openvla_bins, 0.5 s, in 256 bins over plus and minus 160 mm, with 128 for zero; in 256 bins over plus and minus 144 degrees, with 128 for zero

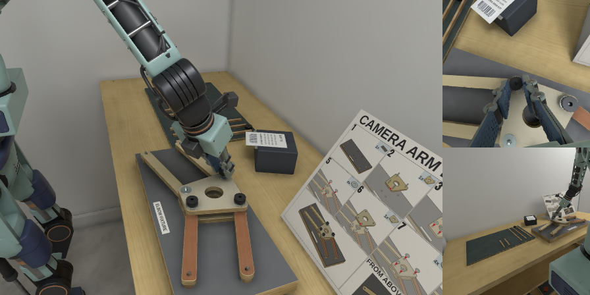R 2 45 746, 25 52 82, 82 34 -46, 23. Base. Camera 541, 5 -84 -53

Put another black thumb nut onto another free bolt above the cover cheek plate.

126 127 129 127 144 138 27 128 128 128
